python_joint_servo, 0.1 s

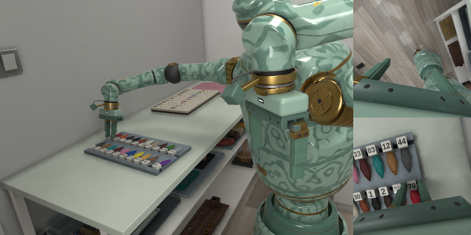R joints 102 55 -95 57 -102 84 -65, 647 -464 35, 19 17 -97, 65 -76 0, 29. L joints 29 129 6 132 164 -98 66, 336 333 251, -4 0 -100, 1 -100 0, 110. Torso joints 191. Base. Camera 589 714 490, -20 -92 -33, -96 24 -10
right.servo_j([1.785, 0.953, -1.660, 0.988, -1.777, 1.473, -1.136])
right.gripper.move(0.029)
left.servo_j([0.514, 2.258, 0.111, 2.302, 2.867, -1.716, 1.146])
left.gripper.move(0.110)
torso.move(0.191)
base.move(0.000, 0.000, 0.000)

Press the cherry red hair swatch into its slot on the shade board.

right.servo_j([1.781, 0.955, -1.659, 0.989, -1.777, 1.468, -1.135])
